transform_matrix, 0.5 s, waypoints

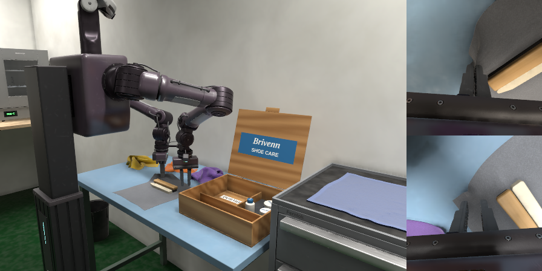R 394 -118 36, 0 -1 -100, -81 58 0, 19. L 394 48 34, 0 0 -100, -71 -71 0, 2. Base. Camera -444 -1035 523, 71 68 -21, 69 -72 0
right matrix: -0.583 -0.812 -0.004 0.394 -0.812 0.583 -0.006 -0.118 0.007 -0.001 -1.000 0.036; gripper: 0.019
left matrix: 0.708 -0.706 -0.001 0.394 -0.706 -0.708 -0.002 0.048 0.001 0.002 -1.000 0.034; gripper: 0.002
base: 0.000 0.000 0.000

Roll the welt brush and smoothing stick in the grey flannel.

right matrix: -0.313 -0.950 -0.006 0.394 -0.950 0.313 -0.002 -0.127 0.003 0.005 -1.000 0.038; gripper: 0.038
left matrix: 0.708 -0.706 -0.001 0.394 -0.706 -0.708 -0.002 0.048 0.001 0.003 -1.000 0.034; gripper: 0.004
